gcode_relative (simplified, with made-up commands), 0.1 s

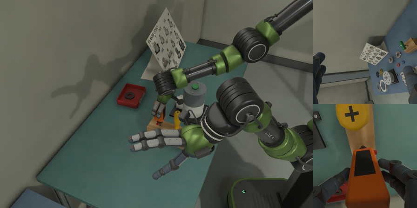R 688 -127 992, 20 -6 -98, 44 89 4, 42, tips 0 -29 145, 12 30 147, -12 31 147. L 717 391 1362, 92 25 -32, -31 -8 -95, 126, tips 0 75 145, 12 -74 147, -12 -74 147. Base. Camera 696 751 1888, 1 -72 -70, -100 -1 0

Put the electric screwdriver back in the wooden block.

T1 G91 G1 X0.0 Y0.0 Z0.0 A0.0 B0.0 C0.0 S60.0
T1 M100 (thumb) 0.0 -4.4 0.5
T1 M100 (index) 0.0 2.8 0.0
T1 M100 (middle) 0.0 2.3 0.0
